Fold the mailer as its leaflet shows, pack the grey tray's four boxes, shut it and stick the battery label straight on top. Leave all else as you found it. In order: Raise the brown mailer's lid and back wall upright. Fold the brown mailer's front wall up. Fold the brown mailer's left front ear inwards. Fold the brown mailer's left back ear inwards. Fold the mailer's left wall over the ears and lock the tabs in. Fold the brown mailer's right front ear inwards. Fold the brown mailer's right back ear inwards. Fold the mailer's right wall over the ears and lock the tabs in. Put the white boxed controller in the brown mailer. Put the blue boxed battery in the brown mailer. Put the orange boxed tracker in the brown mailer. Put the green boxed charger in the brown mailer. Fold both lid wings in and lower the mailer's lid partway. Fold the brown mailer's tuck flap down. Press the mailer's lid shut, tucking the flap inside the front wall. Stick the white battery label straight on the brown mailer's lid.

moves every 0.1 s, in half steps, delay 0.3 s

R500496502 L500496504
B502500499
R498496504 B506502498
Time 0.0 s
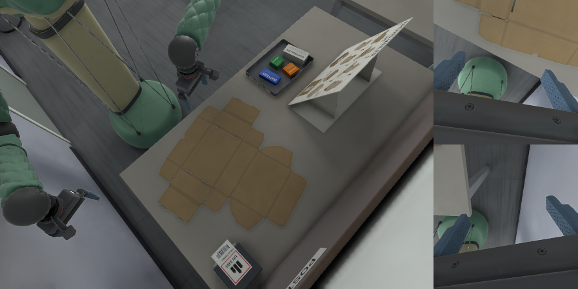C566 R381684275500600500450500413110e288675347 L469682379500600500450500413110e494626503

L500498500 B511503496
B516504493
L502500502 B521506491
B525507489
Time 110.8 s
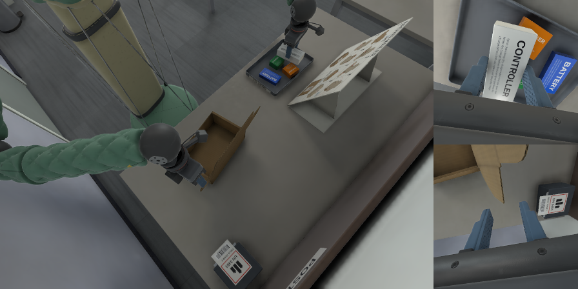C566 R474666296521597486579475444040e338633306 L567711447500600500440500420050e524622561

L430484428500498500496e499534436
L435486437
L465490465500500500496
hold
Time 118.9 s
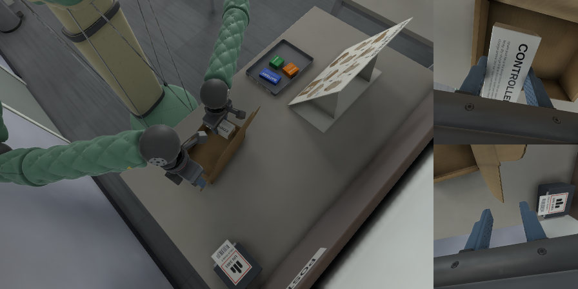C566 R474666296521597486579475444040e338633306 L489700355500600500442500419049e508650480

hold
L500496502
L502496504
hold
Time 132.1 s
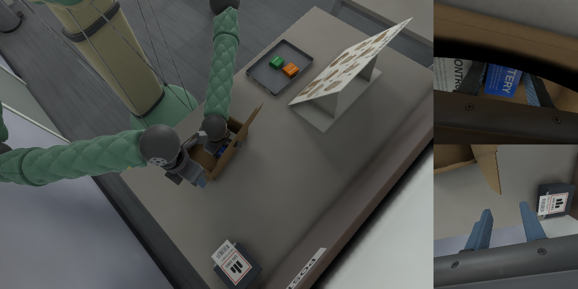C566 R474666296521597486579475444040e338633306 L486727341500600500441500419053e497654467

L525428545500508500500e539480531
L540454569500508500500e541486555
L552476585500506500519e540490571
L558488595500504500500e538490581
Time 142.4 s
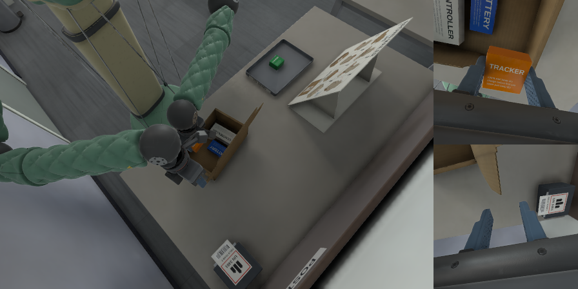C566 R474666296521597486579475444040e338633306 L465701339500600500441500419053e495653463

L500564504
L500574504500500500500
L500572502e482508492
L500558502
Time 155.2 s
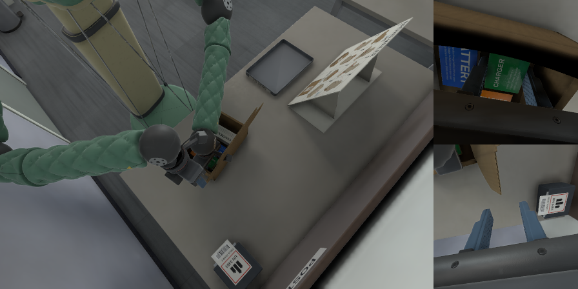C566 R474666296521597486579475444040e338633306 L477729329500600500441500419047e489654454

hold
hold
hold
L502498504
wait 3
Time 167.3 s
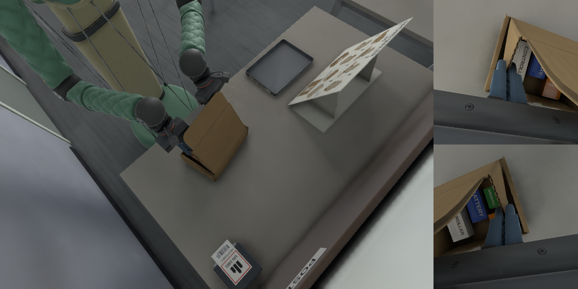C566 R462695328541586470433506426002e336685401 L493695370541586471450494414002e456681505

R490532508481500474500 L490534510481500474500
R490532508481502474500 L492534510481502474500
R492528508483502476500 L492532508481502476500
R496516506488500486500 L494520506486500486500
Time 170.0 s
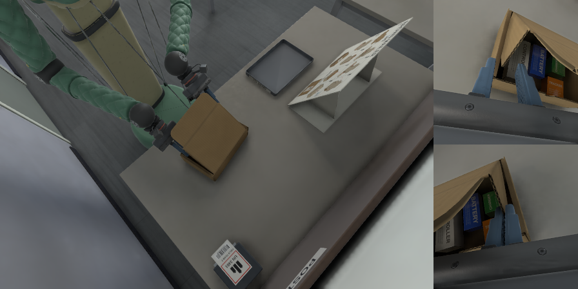C566 R458707331566558452436510424002e313681420 L484703379558562448448479417030e444682531

L503494522485504534500
L503494522485504534500
L503492522485504536500e543480539
L502492520487504536500
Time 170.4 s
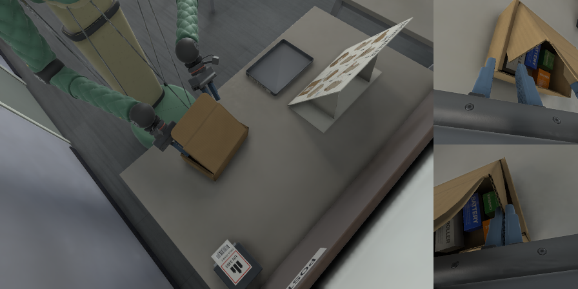C566 R459707331566558452436510424002e313681420 L485702384539569439454458422030e449680540

L504492520485506536500
L502490516485506534500
L500486514485504534500
L500484512485504534530
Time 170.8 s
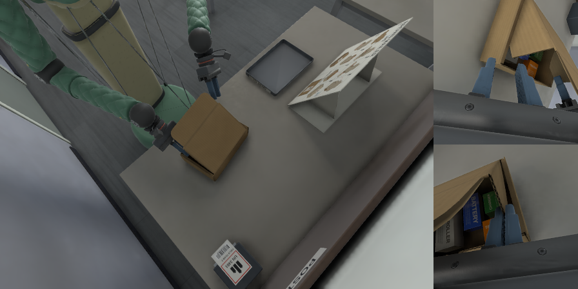C566 R458707331566558452436510424002e313681420 L486701388518570431466439429030e456676549

L500484510485504534500
L498482508485504534500
L496478506485504536500
L496476506487504536500
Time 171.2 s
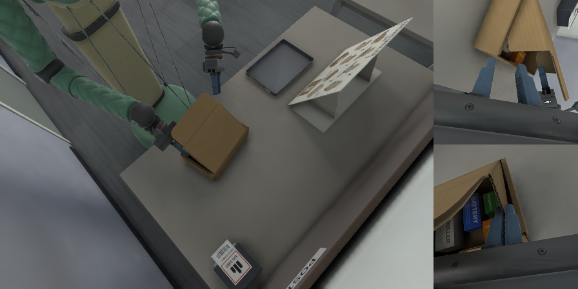C566 R459707331566558452436510424002e313681420 L486698391499564423481424437030e464671556

L494474502485504536500
L494474500485506534500
L492472498485506534500
L492468496485504534500
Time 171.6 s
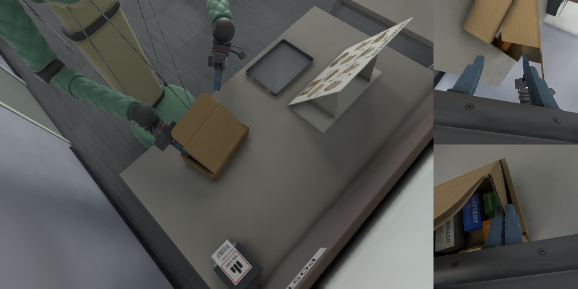C566 R459707331566558452436510424002e313681420 L486694392481553417501416446060e472665561

L490466494485504536500
L490466492485504536500
L492468492485504534500
L492466492487504532500
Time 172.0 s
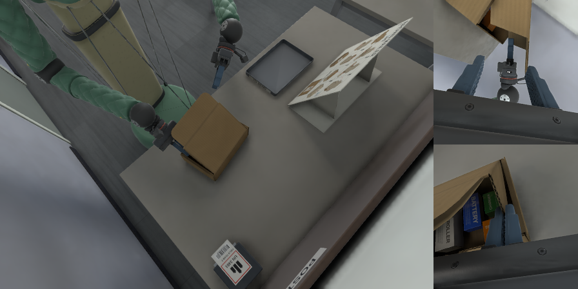C566 R459707331566558452436510424002e313681420 L485688392467536413522413455060e477663563

L492472494489504526500
L494480496492502518500
L496488498496500510500
L498494500498500504500
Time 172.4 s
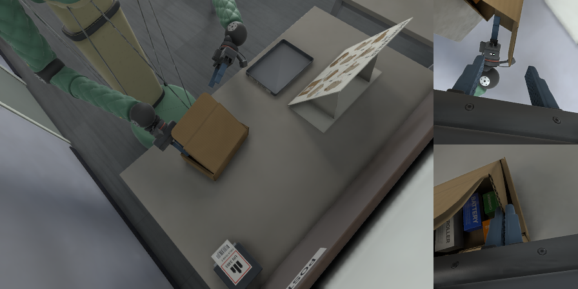C566 R459707331566558452436510424002e313681420 L484681390457518411542417463060e473666560

hold
hold
hold
hold
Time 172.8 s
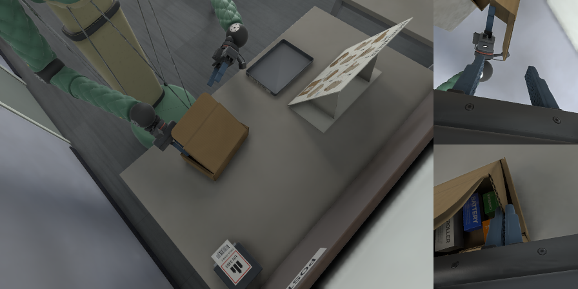C566 R459707331566558452436510424002e313681420 L484680390456512411548419465060e470668558

L496498498
L494498496
L494498494
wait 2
L496496500500500500480
L490498488
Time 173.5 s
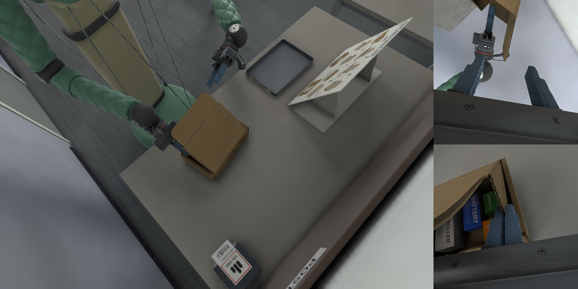C566 R459707331566558452436510424002e313681420 L483680389456512411548419465060e469668558

L485500474502500502500
L479502462
L475502453
L475502457
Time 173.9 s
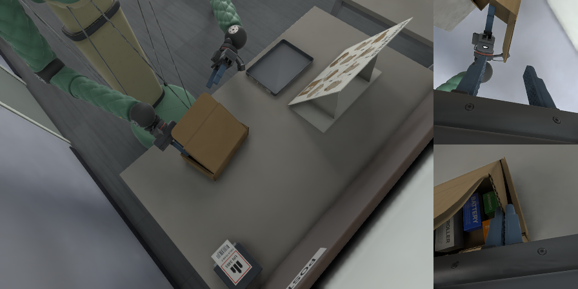C566 R459707331566558452436509424002e313681420 L482680387456512411548419465044e469668557

L483500468
L488500484
hold
L498498502
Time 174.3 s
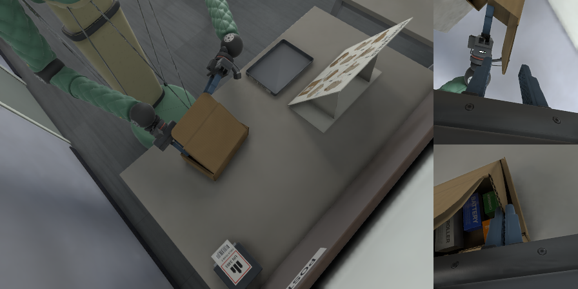C566 R459707331566558452436509424002e313681420 L478681378456512411549420465040e469671549

L498498502500500500460
L498498500
hold
hold
hold
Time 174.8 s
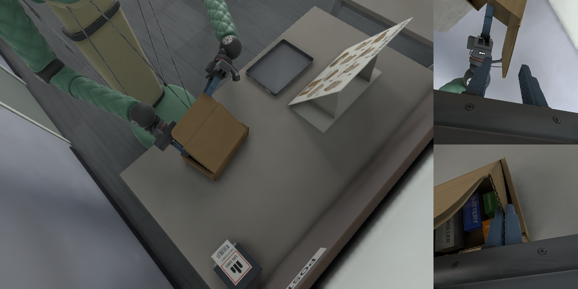C566 R459707331566558452436509424002e313681420 L477681377456512411549420465040e469672547

hold
hold
hold
hold
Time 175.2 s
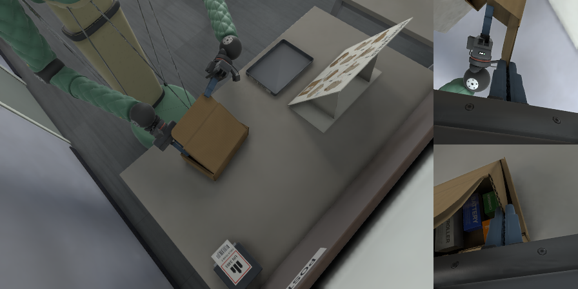C566 R459707331566558452436509424002e313681420 L477681377456512411549420465002e469672547

hold
R498496500500502498522
hold
hold
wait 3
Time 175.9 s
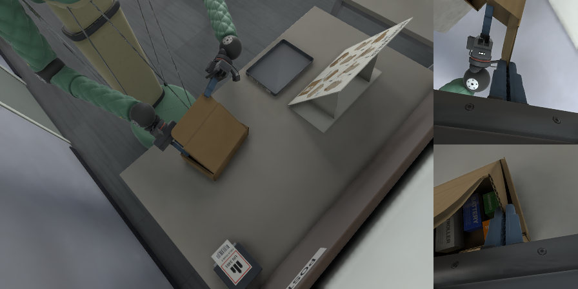C566 R459707331566558452436510424014e313681421 L477681377456512411549420465002e469672547

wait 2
R488488508
R467470523
R450464513498494504500e458486505
R440468481498484510500e443484453
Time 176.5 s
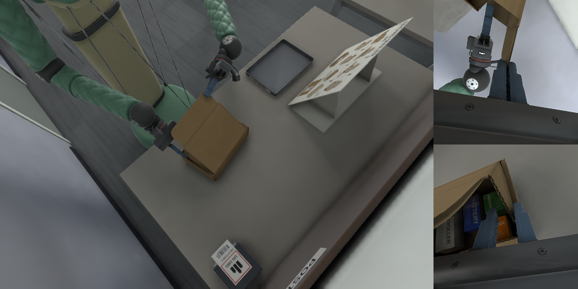C566 R459707331566558452436510424024e313681421 L477681377456512411549420465002e469672547

R445472457498474516500e431478388
R461476457498470518500e435472356
R479474468498468520500e449466349 L496500500498498496500
R492474480497468522500 L494506502488498484500
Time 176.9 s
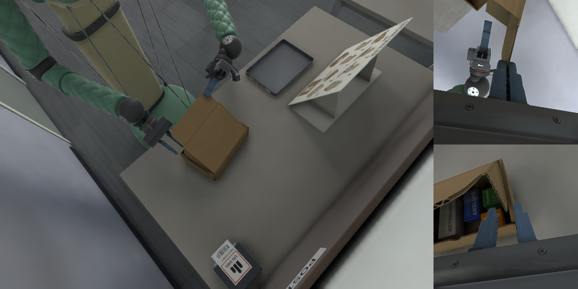C566 R449701332566560455440507421024e304678420 L477681377456512411549420465002e469672547

R502474488497468522500 L494510506483500474500
R508474494495468522500 L494512506479500470500
R510474496495468522500 L494512506477500469500
R510474496498470520500 L494512506479500470500
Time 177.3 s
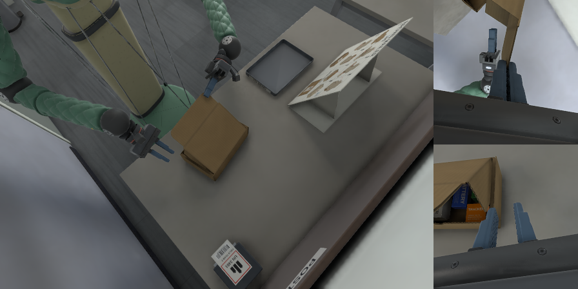C566 R444696325566569469459497409024e292671389 L477682377456511411544416468002e467673547

R512474496498468520500 L496510504479498470500
R514476498498468520500 L498510504477498469500
R516474500497468522500 L498512502477500467500
R516474502497468522500 L500512502477500467500
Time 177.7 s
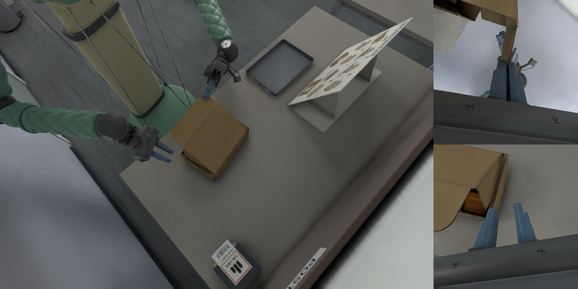C566 R446691323559578482483490402024e292663364 L476685378458506409524405482002e458676547

R520476506497470522540 L500512502479500470500
R524478511498470520540 L500510502479498470500
R532478515496468520540 L502512500477498469500
R536480521495468522540e581496456 L504512500477500469500
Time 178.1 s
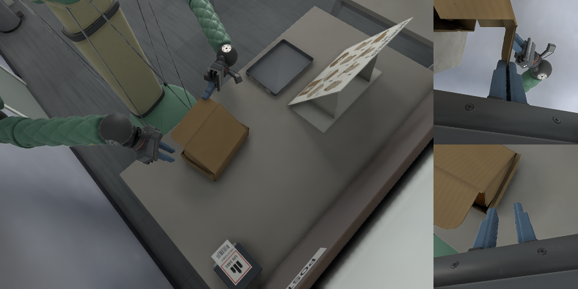C566 R449686322549587493509487401024e299656344 L475688378459500409502400499002e449679544

R541480527497468522540 L504510500477500469500
R545484531498470520540 L504510500479500470500
R545488535498470520523 L504510498477500469500
R543496539497468522500 L506510496477500467500
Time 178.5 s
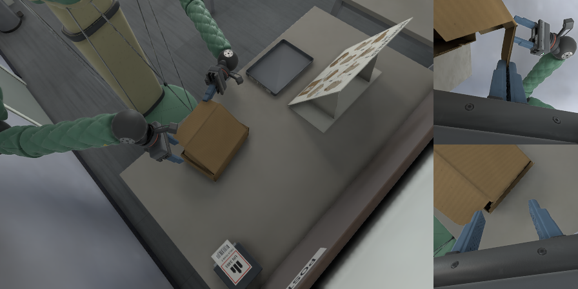C566 R456682325535594500534487407065e313652332 L476691377458494409480403515002e442681540

R541504543495468522500 L506508496477498467500
R535512545496470520500 L506508496477498469500
R531516547498470520500 L508508496477500469500e503504466
R525520547498470520500 L508506496477500469500
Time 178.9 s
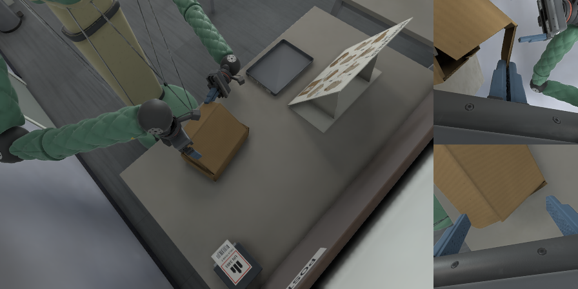C566 R466681332519598505557493418110e332652325 L477695377456490411459414530002e438683534

R523520543498474518500 L508506496477500469500
R517516530498482514500 L510506494479500470500
R511508522498486508500 L508504494481500476500
R504502510
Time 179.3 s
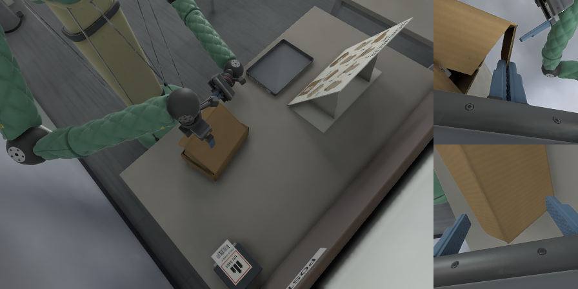C566 R473685342502600505575502434110e349652324 L479697375454485413441431543002e437684528

L498496502496500496500
hold
hold
hold
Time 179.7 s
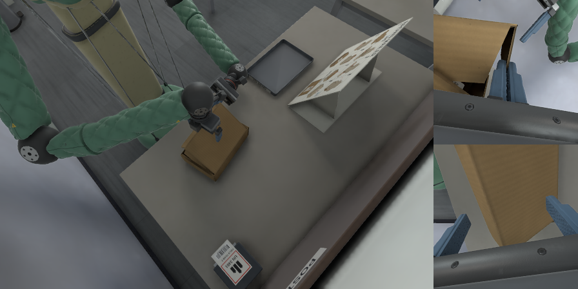C566 R476688346495600503581506442110e356652324 L481699374451482414432447550002e437684523

hold
L502496504
hold
L502496504
L500496504
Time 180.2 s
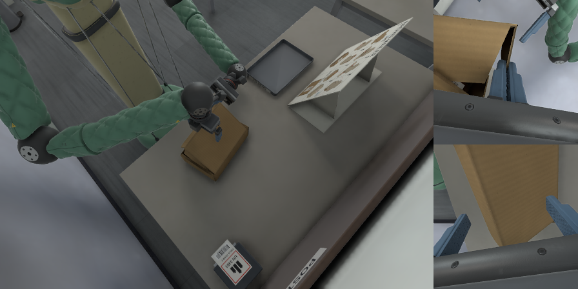C566 R476688346495600504581506442110e356652324 L481698374452482414431447550002e437684523

R500498502
hold
R500508502500500502500
R500522504502500502500
R500536504502500502500
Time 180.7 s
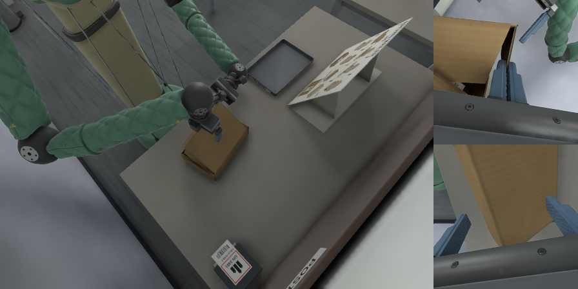C566 R476688346495600504581506442110e356652324 L481698374451482414431447550002e437684524

R498542502
R498536502500498502500
R498528502
R498514502500500500500
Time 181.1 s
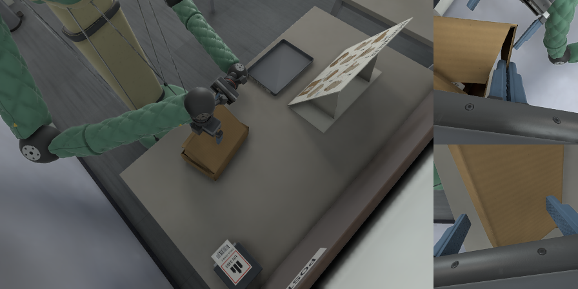C566 R476694346493600505581508442110e356653325 L481698374451482414431447550002e437684524

hold
hold
R500496504500500500490
hold
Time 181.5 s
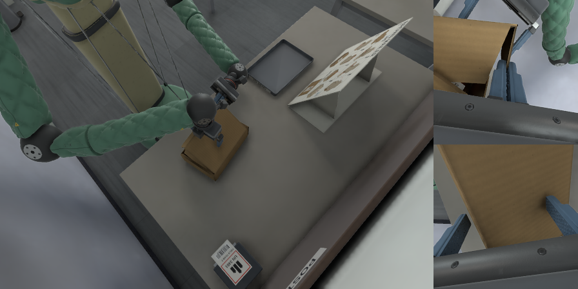C566 R476700346493600505581509443110e355654327 L481698374451482414431447550002e437684524

hold
R500498502
L498496504500500500512
hold
L496494506
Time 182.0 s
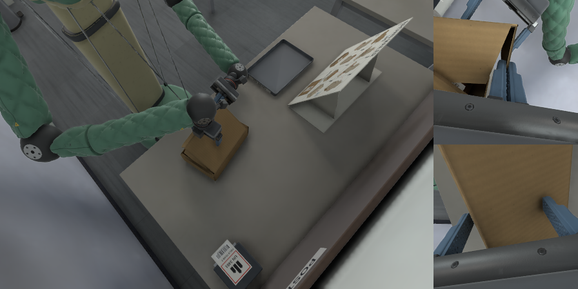C566 R476700346493600505581509443101e355654327 L481698374451482414431447550002e437684523

L496494506498502498500
L500496506
L513502524
L525508547
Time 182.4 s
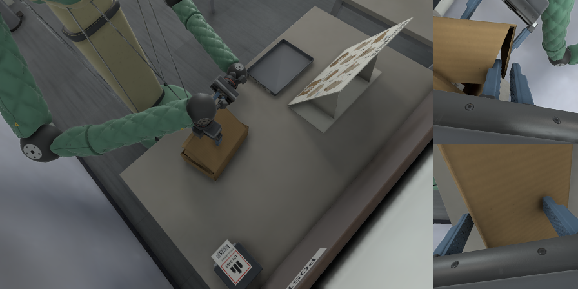C566 R476700346493600505581509443101e355654327 L481698374452482414431447549014e436684524

L527508551
L519504536
L509502522
hold
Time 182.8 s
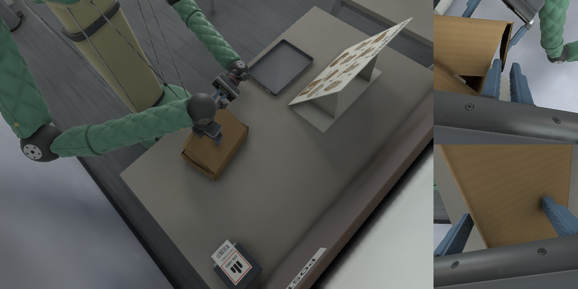C566 R476700346493600505581509443101e355654327 L483699380451483415431448550014e437684527

hold
R500498502500500500478
hold
hold
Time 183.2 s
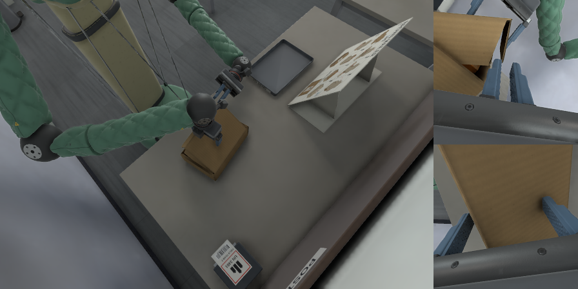C566 R476700346493600505581509443101e355654327 L486700384451482415431448550014e438683530

hold
hold
hold
hold
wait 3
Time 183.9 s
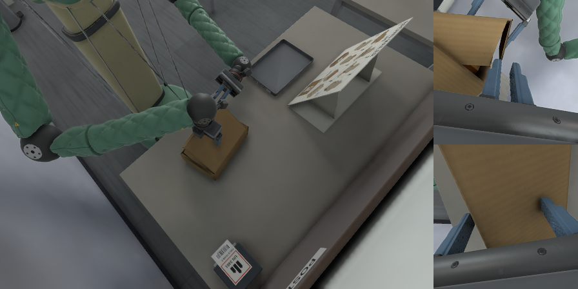C566 R476699346493600505581509443086e355654327 L486700384451482415431448550014e438683530

R494508506494500492500 L500494502506496500500
R490518508486500482500 L502492502514492498500
R488524510485500478500 L502490502520490496500e515494532
R490526508485500478500 L504486502526486497500
R494526506484500480500 L506486502530484497500
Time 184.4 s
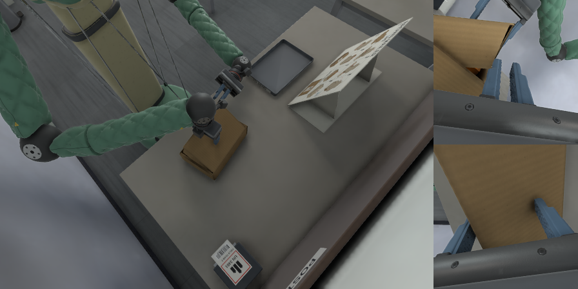C566 R476700346496600503582505442080e353654327 L486699384452484414431447548014e438683531

R496524504486500482500 L506486502532482497500
R496518502496500494500 L506488504532482495500
R498512502506500508530 L508486504532484495500
L508488502532484497500
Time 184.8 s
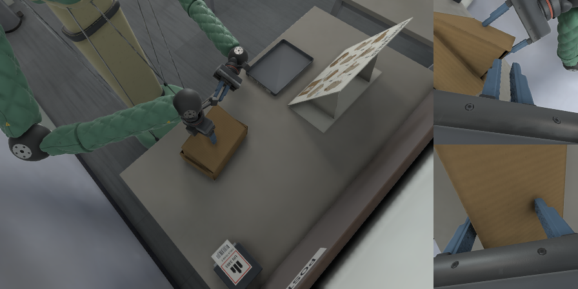C566 R474705347513599491581484443080e343655328 L487697384461502408425441530014e441681540

R500506500 L506488502532484497500e530490513
L506486502532484497500e512498498
R496496504 L504486502534482495500
R482494514e494506508 L504488502534482495500
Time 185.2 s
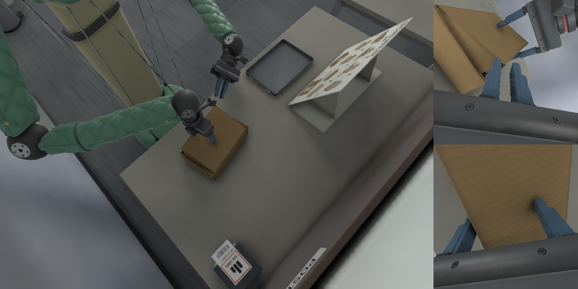C566 R474708348514598490580483443086e343656329 L488695385473526407421439506014e449677549

R469494523 L506488502532484495486
R476504519 L508488500532484495500
R490516510498500498500 L510490500534482497500
R496522504 L510490500534482497500
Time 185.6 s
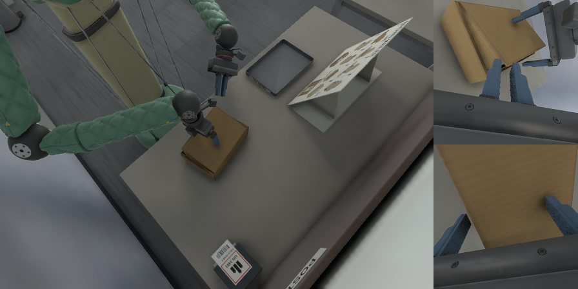C566 R473708348513599491581484443110e342656329 L490693385486549414420443480014e449678548

R496522504 L510490498532482495500
R498518504 L508488498532482495500
R498514502 L508490498534482497500
R500510502 L508488498534484497500
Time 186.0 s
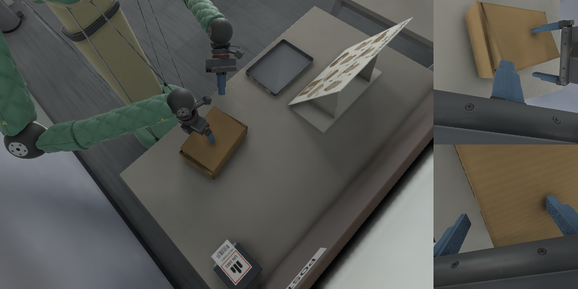C566 R469710351515598490580482443110e338657330 L492691385498569428423453457000e447681538

R500508502 L508490498532484495500
R500504502 L508490496532484495500
R500498502 L508488496532484497500
R500482502 L508488496532484497500
